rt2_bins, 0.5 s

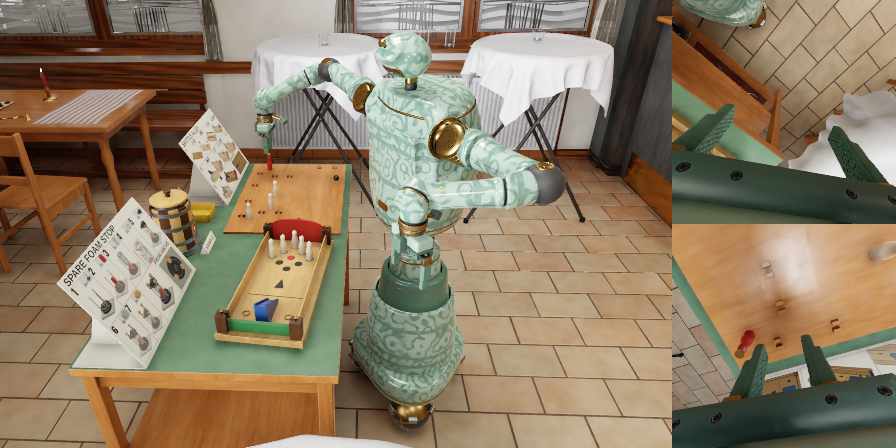R 311 -661 142, 1 0 -100, 58 81 1, 40. L 337 422 199, 0 0 -100, 0 100 0, 110. Base. Camera 957 1257 942, -39 -77 -51, -89 46 -2

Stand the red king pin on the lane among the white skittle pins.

0 108 74 107 128 128 128 162 128 128 128 128 128 128 0 128 128 128
